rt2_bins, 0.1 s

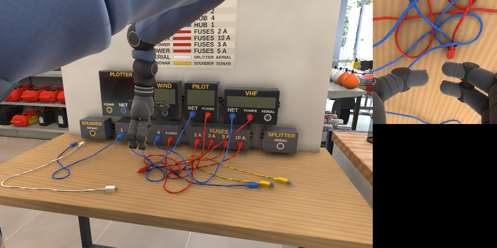R 690 -157 87, 0 11 -99, -98 -17 -2, 17, tips 0 -21 159, 15 19 160, -15 19 160. Base. Camera -103 -538 413, 93 26 -28, 27 -96 0

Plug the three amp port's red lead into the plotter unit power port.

0 122 123 124 128 128 138 227 128 128 128 128 128 128 128 128 128 128 128 128
